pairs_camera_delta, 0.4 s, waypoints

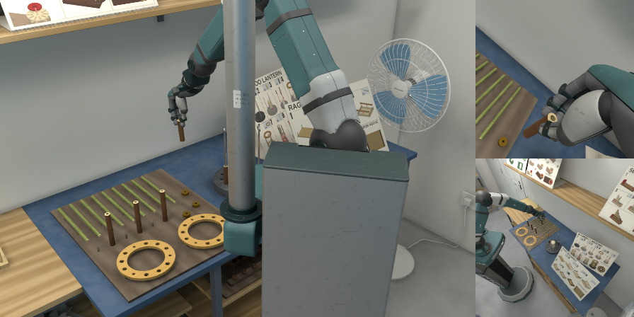R -173 -112 1477, 1 87 48, -61 -38 70, 6, tips 15 37 125, 24 58 126, 6 58 125. Base. Camera 1764, -2 -88 -48

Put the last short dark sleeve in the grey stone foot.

position x=+134 y=-73 z=+31 rotation rx=+0.1 ry=+12.6 rz=+6.7 grip=-6 thumb thumb_x=+1 thumb_y=+9 thumb_z=-3 index index_x=-1 index_y=-6 index_z=-2 middle middle_x=+1 middle_y=-3 middle_z=-1
